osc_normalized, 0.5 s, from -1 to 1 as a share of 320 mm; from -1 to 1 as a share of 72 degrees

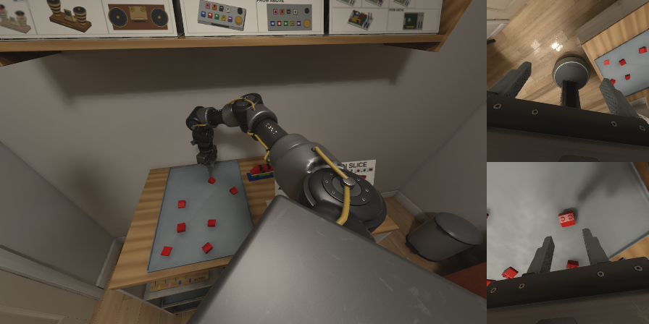R 597 -465 105, 0 0 -100, 23 -97 0, 46. L 586 187 483, 0 0 -100, 0 -100 0, 110. Base. Head -54 41. Camera 99 -68 690, 44 -61 -66, -81 -58 0

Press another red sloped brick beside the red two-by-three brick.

[0.005, 0.004, -0.163, 0.004, -0.004, 0.005, 0.16, 0.000, 0.000, 0.000, 0.000, 0.000, 0.000, -1.00, 0.000, 0.000, 0.000, 0.000, 0.000]
